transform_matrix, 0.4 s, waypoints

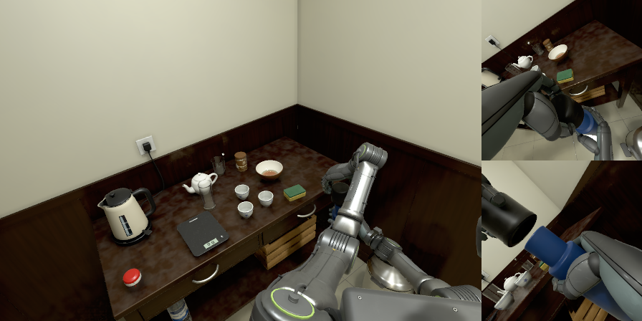R 804 108 17, 18 98 -7, 98 -17 13, 32, tips 18 31 146, 24 84 148, 5 77 146, -15 83 145, -33 93 129. L 791 84 178, 5 -9 -99, -56 -83 5, 65, tips 19 -16 148, 25 -99 149, 4 -99 149, -15 -91 145, -33 -93 130. Camera -99 237 904, 81 23 -54, 20 -97 -11
right matrix: -0.113 0.978 0.176 0.804 0.094 -0.165 0.982 0.108 0.989 0.127 -0.074 0.017; gripper: 0.032; thumb: 0.018 0.031 0.146; index: 0.024 0.084 0.148; middle: 0.005 0.077 0.146; ring: -0.015 0.083 0.145; little: -0.033 0.093 0.129
left matrix: 0.826 -0.562 0.049 0.791 -0.557 -0.826 -0.093 0.084 0.092 0.050 -0.994 0.178; gripper: 0.065; thumb: 0.019 -0.016 0.148; index: 0.025 -0.099 0.149; middle: 0.004 -0.099 0.149; ring: -0.015 -0.091 0.145; little: -0.033 -0.093 0.130

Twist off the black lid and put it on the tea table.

right matrix: -0.112 0.978 0.176 0.804 0.099 -0.165 0.981 0.108 0.989 0.128 -0.078 0.017; gripper: 0.017; thumb: 0.019 0.057 0.139; index: 0.025 0.071 0.146; ring: -0.015 0.084 0.145; little: -0.033 0.088 0.130
left matrix: 0.576 -0.817 0.024 0.757 -0.813 -0.576 -0.087 0.161 0.084 0.031 -0.996 0.184; gripper: 0.051; thumb: 0.021 -0.054 0.139; index: 0.024 -0.074 0.145; middle: 0.005 -0.084 0.146
